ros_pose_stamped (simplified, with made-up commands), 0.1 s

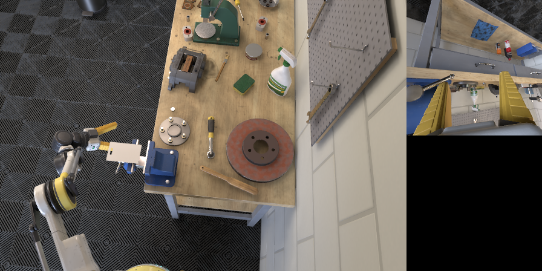R 545 488 925, 73 -43 -53, 43 89 -12, 111. Camera 274 -159 2350, 32 23 -92, 61 -79 1
pose: {position: {x: 0.5451, y: 0.4876, z: 0.9252}, orientation: {x: 0.166, y: 0.860, z: -0.160, w: 0.455}}
gripper: {position: 0.1110}

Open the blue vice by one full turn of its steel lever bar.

pose: {position: {x: 0.5345, y: 0.4818, z: 0.8972}, orientation: {x: 0.170, y: 0.863, z: -0.153, w: 0.450}}
